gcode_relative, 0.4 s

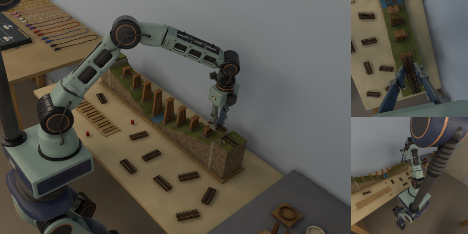R 551 -262 201, 9 11 -99, 100 0 9, 31. Base. Camera -370 -1013 1112, 54 58 -61, 76 -65 6

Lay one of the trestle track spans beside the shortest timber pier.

G91 G1 X-1.0 Y0.1 Z-2.5 A0.0 B0.0 C0.0 S1.3
